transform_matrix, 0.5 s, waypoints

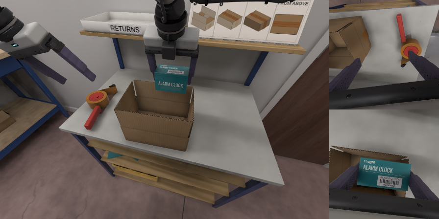R 540 -3 1055, 32 -6 -95, -16 -99 0, 108. L 517 331 1058, 30 -26 -92, 15 96 -22, 128. Base. Head 3 46. Camera 151 4 1295, 70 4 -72, 5 -100 0
right matrix: 0.934 -0.163 0.318 0.540 -0.153 -0.987 -0.056 -0.003 0.323 0.004 -0.947 1.055; gripper: 0.108
left matrix: -0.940 0.153 0.304 0.517 0.072 0.963 -0.261 0.331 -0.333 -0.223 -0.916 1.058; gripper: 0.128
base: 0.000 0.000 0.000
head: 0.051 0.798

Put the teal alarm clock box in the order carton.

right matrix: 0.933 -0.160 0.323 0.539 -0.151 -0.987 -0.051 0.040 0.327 -0.002 -0.945 0.984; gripper: 0.098
left matrix: -0.940 0.153 0.304 0.517 0.072 0.962 -0.262 0.331 -0.333 -0.225 -0.916 1.057
